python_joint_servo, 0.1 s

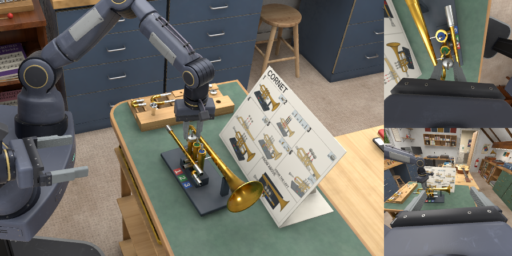R joints 39 -38 -15 137 65 72 59, 292 -263 399, 86 48 -15, 50 -86 13, 110. L joints 5 46 33 82 -45 73 -36, 530 113 157, -1 1 -100, -97 -24 0, 27. Torso joints 576. Base. Camera 541 -983 1130, -1 76 -65, 99 7 7
right.servo_j([0.675, -0.663, -0.269, 2.390, 1.134, 1.261, 1.032])
right.gripper.move(0.110)
left.servo_j([0.088, 0.811, 0.570, 1.424, -0.784, 1.266, -0.624])
left.gripper.move(0.027)
torso.move(0.576)
base.move(0.000, 0.000, 0.000)

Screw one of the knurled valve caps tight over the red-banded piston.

right.servo_j([0.675, -0.662, -0.270, 2.390, 1.133, 1.262, 1.031])
left.servo_j([0.134, 0.834, 0.655, 1.423, -0.837, 1.290, -1.098])
left.gripper.move(0.017)
